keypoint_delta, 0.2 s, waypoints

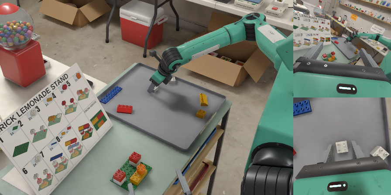R 40 1004 1250, -35 91 23, 57 1 82, 55. L 26 701 506, -21 7 98, 95 -21 22, 110. Camera 1029, 0 65 76, 100 -1 0

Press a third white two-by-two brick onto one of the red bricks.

R500500500523500534478500468 L500500500500500500500500500
